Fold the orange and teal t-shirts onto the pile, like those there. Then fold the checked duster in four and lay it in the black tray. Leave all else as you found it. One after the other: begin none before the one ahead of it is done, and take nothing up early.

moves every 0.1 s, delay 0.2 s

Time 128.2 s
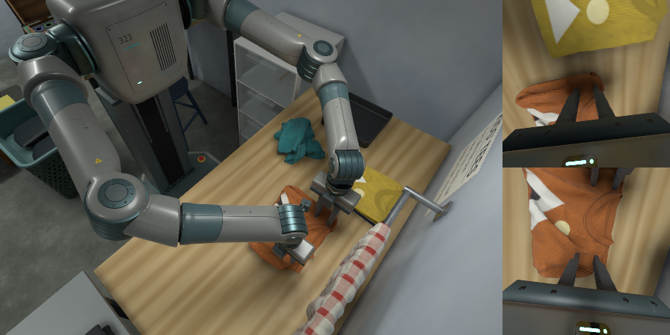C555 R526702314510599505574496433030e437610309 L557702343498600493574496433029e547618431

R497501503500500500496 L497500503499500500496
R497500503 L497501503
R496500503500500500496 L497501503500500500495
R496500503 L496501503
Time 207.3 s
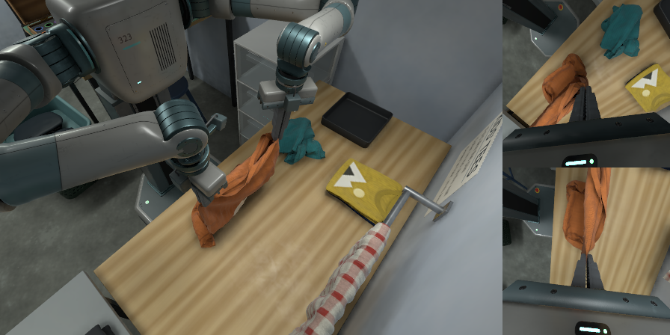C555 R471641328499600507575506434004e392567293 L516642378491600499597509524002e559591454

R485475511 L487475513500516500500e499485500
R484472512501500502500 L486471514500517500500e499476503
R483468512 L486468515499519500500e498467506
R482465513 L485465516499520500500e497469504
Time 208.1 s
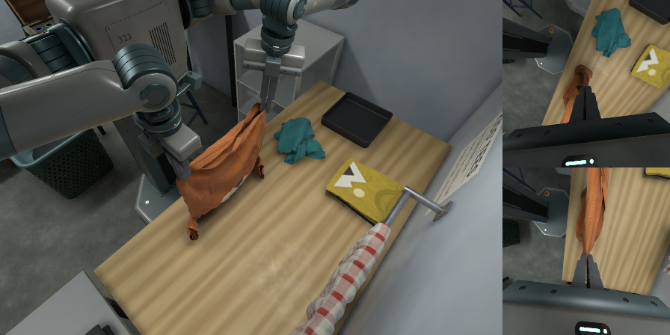C555 R461623335498600508575507434004e385558295 L508623387491600501598509485002e558576456

R484457510500500502500 L486457514500518501500e490462505
R485457510500500502500 L488457513501516501500e489464504
R486457509 L489458512501514501500e488464506
R487459508499500502500 L490459511500513500500e487466505
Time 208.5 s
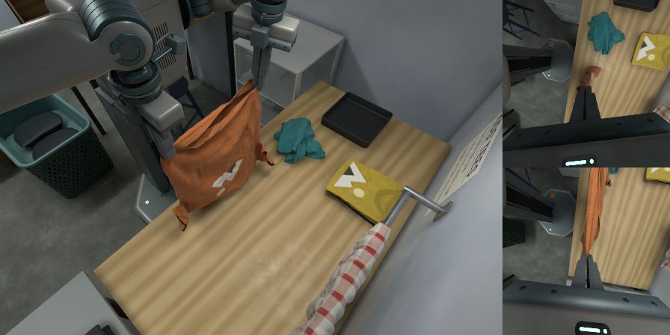C555 R455608338496600508574508434004e381551298 L503608392491600503592509461002e555563457

R489461507 L491461510500512500500e488471504
R490463507 L492463510500511500500e488473504
R491466506500500502500 L493466508501510500500e487473505
R492468505 L494468507501509500500e488476504
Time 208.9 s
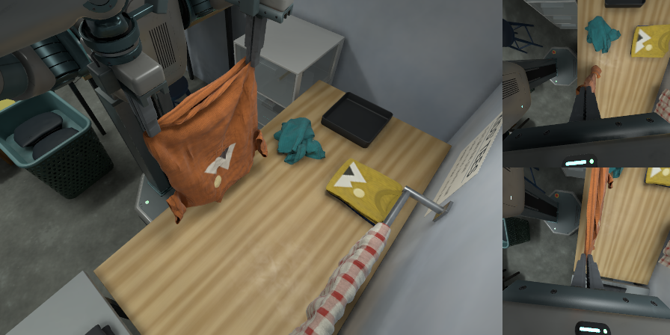C555 R451594341495600507574509434004e379544301 L499594395492600505584510447002e551550460

R493471505 L494471506501508500500e490481501
R494473505499500501500 L495473506500507500500e491483502
R495482503 L497482505500505500500e493487503
hold
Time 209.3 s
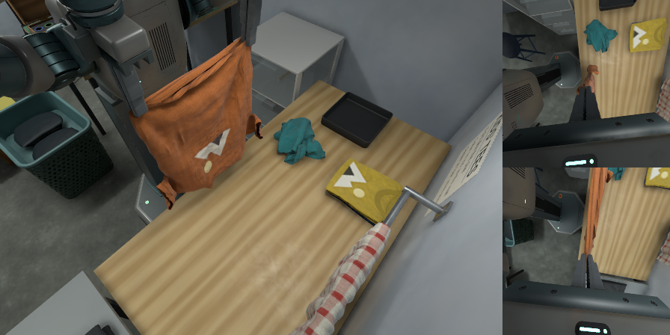C555 R448583343493599508574510434004e379539304 L497583397492599506577510437002e547541461

hold
hold
hold
L499499501
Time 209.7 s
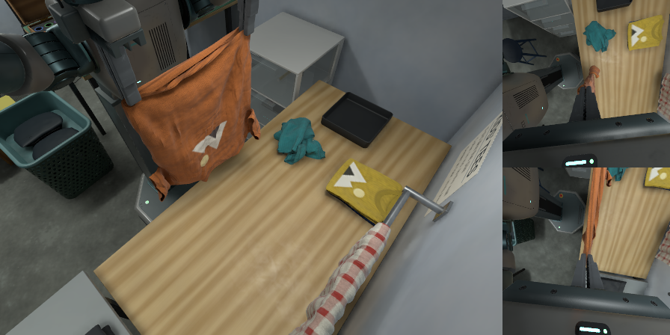C555 R447578343493599507574510434004e378537306 L497578398492599507575510434002e545538462

R499499502
hold
R499499502
hold
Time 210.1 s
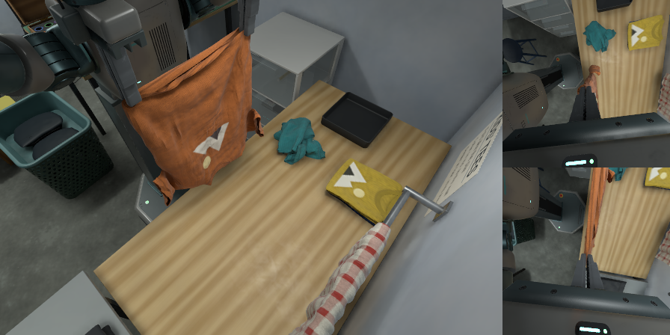C555 R447579343492599507574510434004e378537306 L497579398492599507575511434002e545538462

hold
hold
hold
hold
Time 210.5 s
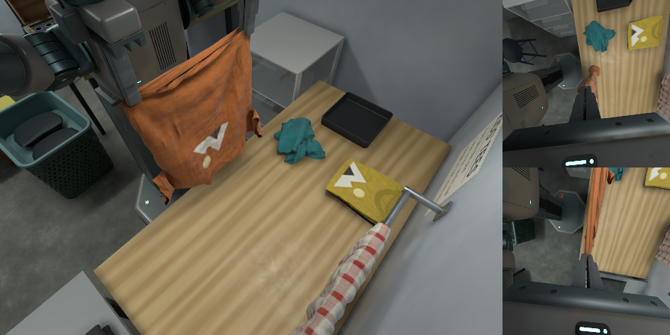C555 R447579343492599507574510434004e378537306 L497578398492599507575510434002e545538462

hold
hold
hold
hold
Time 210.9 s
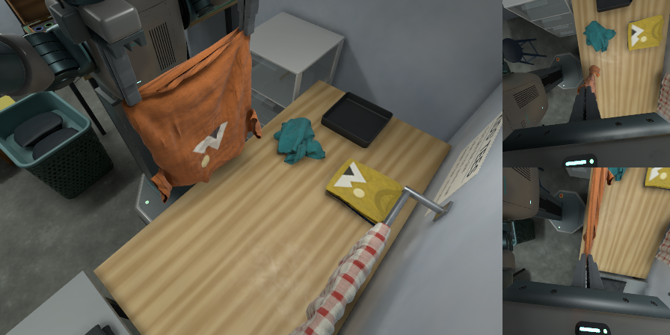C555 R447579343492599507574510434004e378537306 L497578398492599507575510434002e545538462

hold
hold
hold
hold
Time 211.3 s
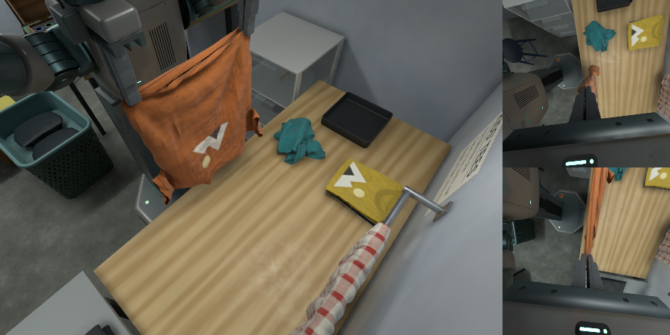C555 R447579343492599507574510434004e378537306 L497578398492599507575511434002e545538462

hold
hold
hold
hold
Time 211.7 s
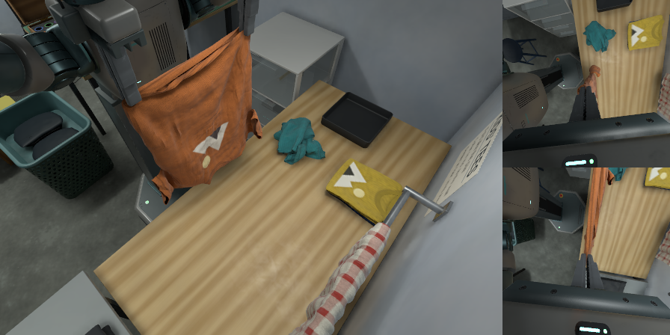C555 R447579343492599507574510434004e378537306 L497578398492599507575511434002e545538462

hold
hold
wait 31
R488505507501500501500 L488505507
R477510512 L477511512501501501500
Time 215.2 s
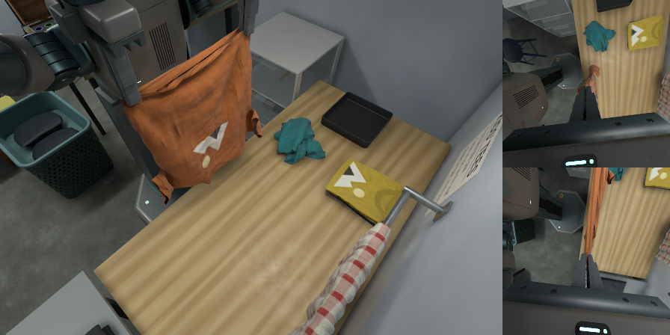C555 R447579343492599507574510434004e378537306 L497578398492599507575511434002e545538462

R470516515501500502500e480507495 L469516515
R470517515501500502500 L468518514502501501500
R473520513502500502500 L472520512502500502500
R478523511502500502500 L477523510
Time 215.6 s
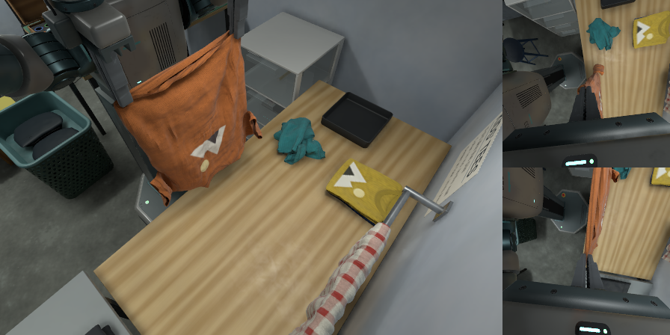C555 R440583347491599508574511434004e374538305 L490582402491599508574511434002e545538462

R485526508502500502500 L485526507501500502500
R491529506502500502500 L490530505501501502500e506513495
R497534503 L497535502e509517495
R501539500 L501539500501500501500e511521495
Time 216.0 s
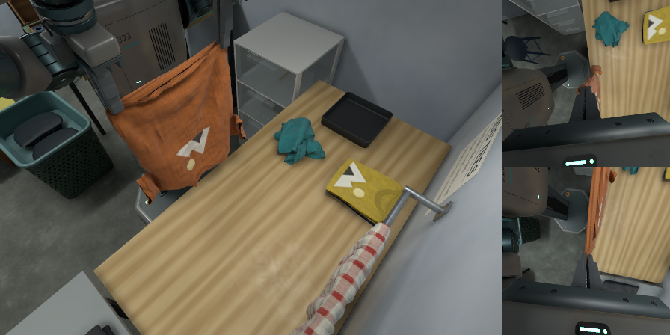C555 R433591350489599510574514434004e369542303 L482591404490599509574514434002e545539460

R505541496 L506541496e512524494
R509541492 L509541493499500500500
R516538486498500499500e509516492 L516538487498500498500
R523535481497500498500 L523535481
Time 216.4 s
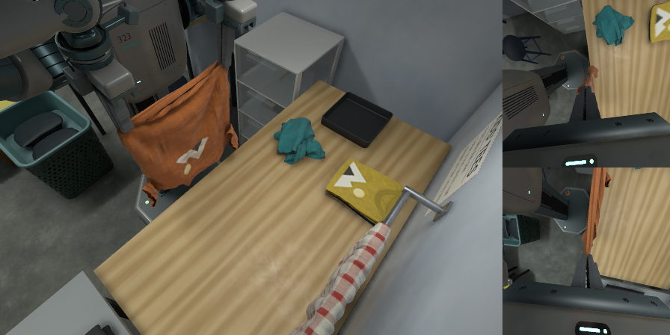C555 R434605349488599511574516434004e369548300 L483605404489599511574515434002e548545458

R531532474497500497500 L531532474497500497500
R538530469497500496500 L538531468497500497500
R542531465497500496500 L542530464496500496500e507524492
R544532463496500496500 L544532463497500496500e506523491
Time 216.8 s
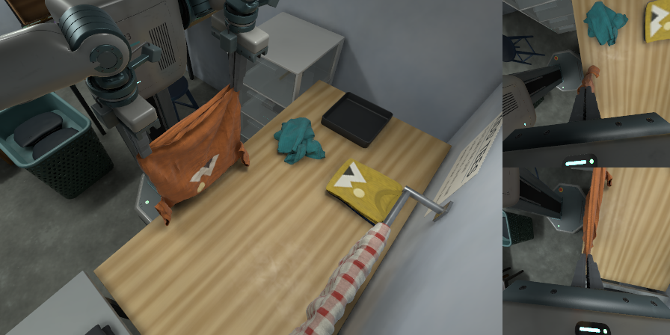C555 R442617342490599509574513434004e373554297 L491617396491599508574512434002e552554455

R542534464496500496500 L543534464496500495500
R540536465496500495500e522520495 L541536466496500495500
R539538467496500495500e521519496 L539537467496500495500
R539539467495500495500 L539538467496500495500
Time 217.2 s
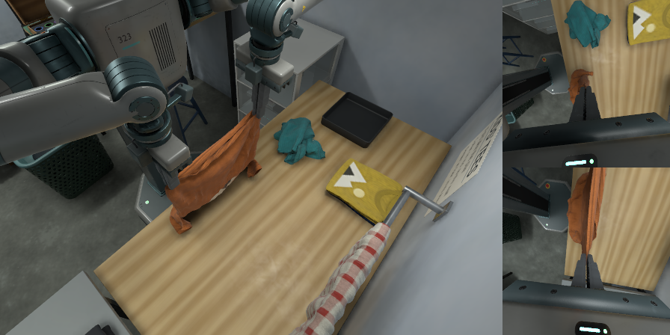C555 R457629329494600505574508434004e381561294 L506629383495600505574507433002e554563452

R539539467495500495500 L539539467495500495500
R539539468495500495500 L539539467495500495500
R537540469496500495500 L537540468495500495500e500526486
R536540470496500495500 L535540469496500495500e499524486
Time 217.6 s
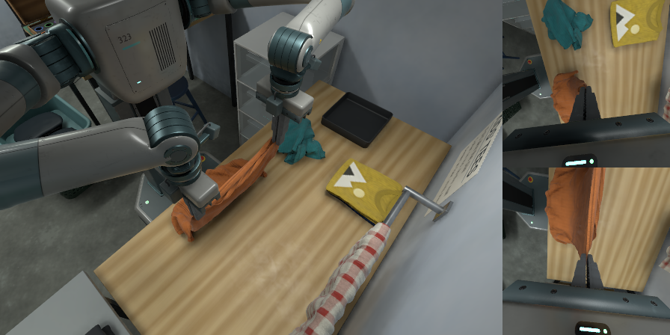C555 R470643317499600501575501433004e389567293 L519643371500600501575501433002e555572448

R534540471496500494500 L534540471495500495500e498524485
R533539472495500494500 L533539472495500495500e498524487
R531539474495500495500 L532539474495500495500
R530538475495500495500 L530537474496500495500
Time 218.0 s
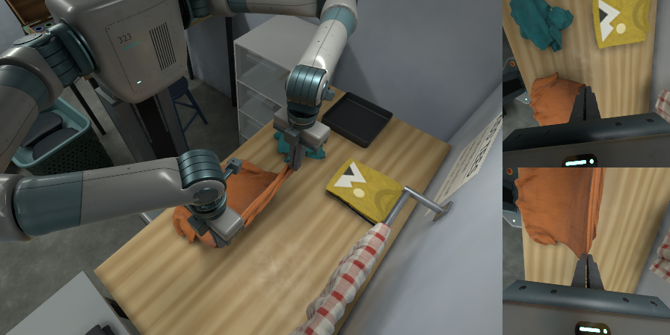C555 R483657306504600497575495434004e396576292 L531657360505600496574494433002e555580444

R528537477496500495500 L528536476496500495500
R526535478496500495500 L526535477496500496500
R524533480497500496500 L524534479496500496500
R523532481497500496500e520521505 L523533481496500496500
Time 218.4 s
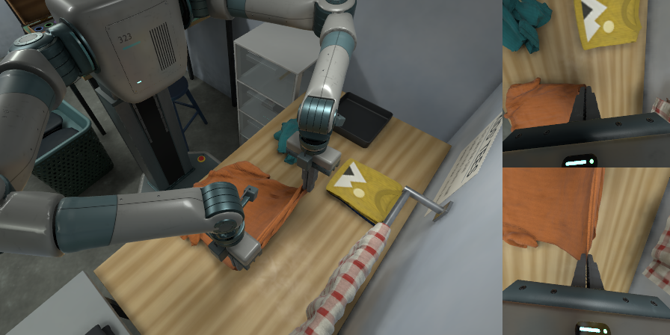C555 R493671297509599492574488434004e403584293 L541671351509599492574488434002e554589439

R522531483497500496500e518520505 L520531483496500496500
R519530484496500496500e517520505 L519530484496500496500
R517529486496500496500 L517528485497500496500
R515528487 L516528486497500497500
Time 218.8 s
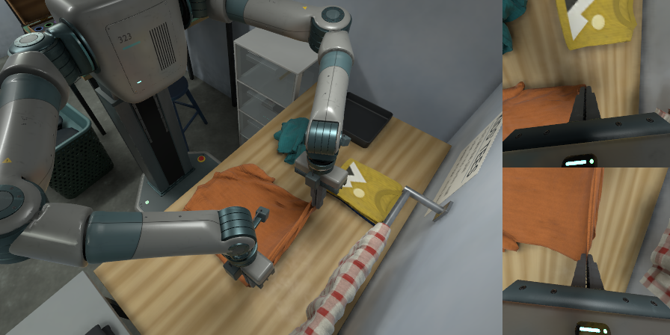C555 R501683290513599489574483435004e409591294 L549683344513598488573483434002e552597435

R515526488497500497500 L515526487497500497500
R514525489497500497500 L514526489497500497500e492517489
R513526490497500497500 L513526490497500497500
R512523490497500497500 L512523490497500497500
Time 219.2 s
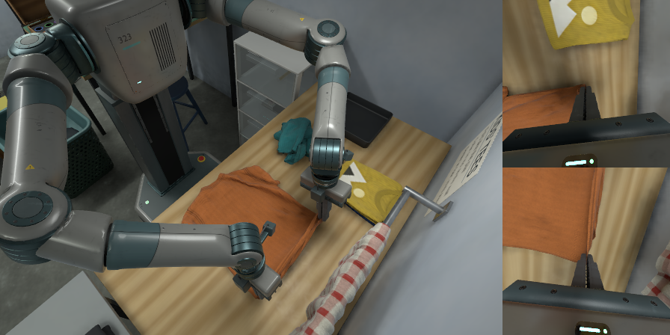C555 R506693285516598486573479435004e414598295 L555693339516598485573478435002e549604432

R508516494 L508516494
R504507497
hold
hold
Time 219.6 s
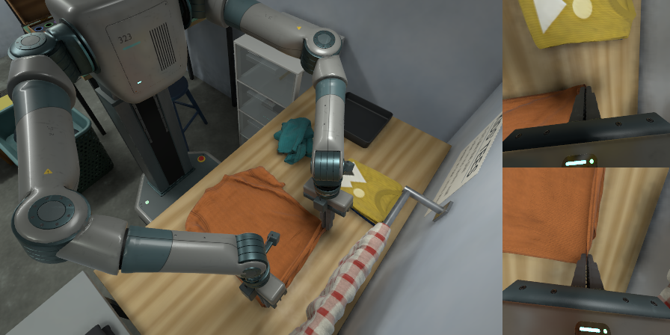C555 R510701282518597483573475436004e418604297 L559700335519597483572475436002e547609429

R499498501500500499500
hold
R500499500500500499526 L500499500500500500527
R501499500 L501499500
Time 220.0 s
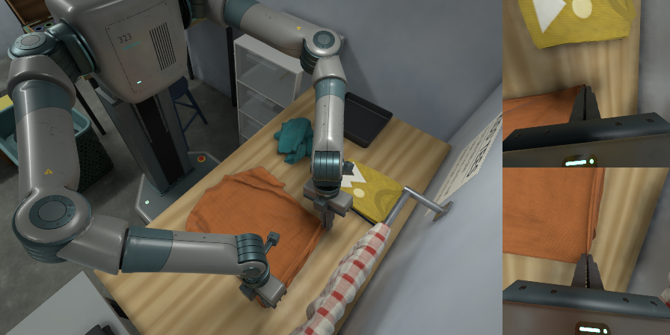C555 R510701282519597483572475436004e418604297 L559700335519597483572474436002e547609429

R502498499 L501499499
R502498499 L502499499
R502498499
L501499500
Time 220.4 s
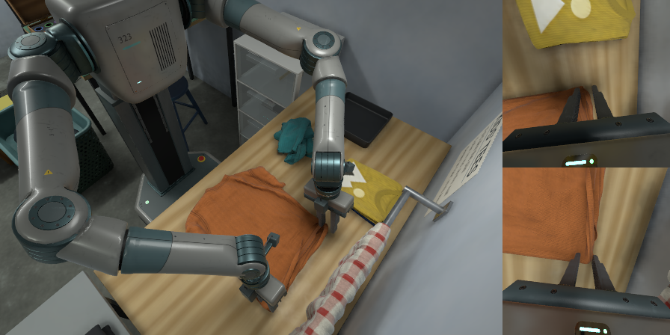C555 R510701281520597483572474436030e417604297 L559700335519597483572474436029e547609429

R504500498498500499500 L504500497499500499500
R510501492496501496500 L510502492498500497500
R514502488494501493500 L515503488497500496500
R515502487493501491500 L516502487496500496500
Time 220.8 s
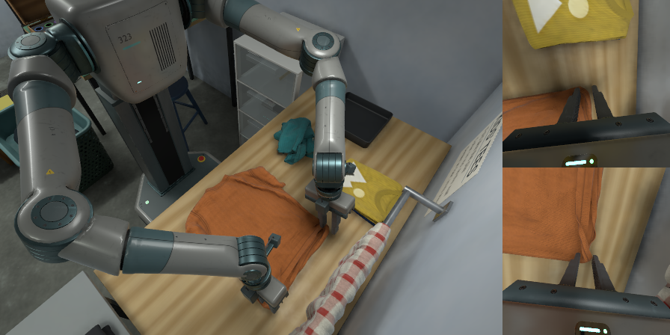C555 R512701280520596482572473436030e418604298 L560701334520596482572474436029e546609428

R511499491493500491500 L513498489496500495500
R505494496493500492500 L507493494496500495500
R499484501495499494500 L502484498496500496500
R493473506496499497500e488482494 L500474501497499497500
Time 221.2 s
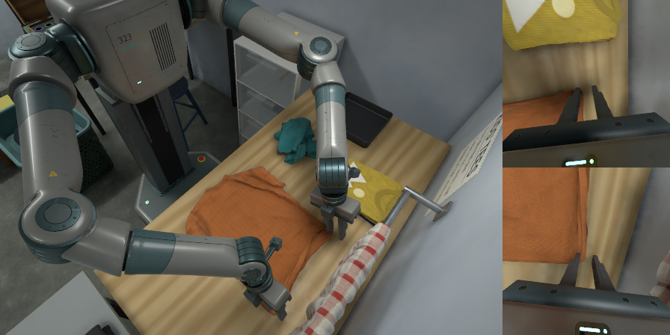C555 R516702276529592475568461438030e418606298 L565702329524595479571468437029e545611426

R490468511498496500500 L498470502497496499500e505483504
R489469517499491504500 L497474504498491502500
R487475523500487507503 L497480505499486505500
R488478530500484508500 L497484505499484507500
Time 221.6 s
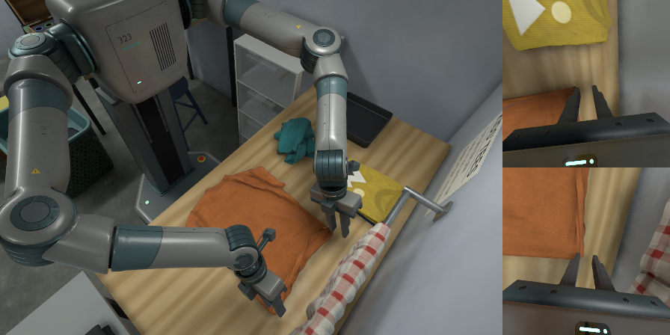C555 R514693278533590471569456442030e413601295 L565694329528593476571463440029e547607428

R488480538499482509500 L496485505499482507503
R488479546499481509500 L495486507499481507500
R488481553499481510505 L495487508499480507500
R488482559500480510500 L494488508498480508500
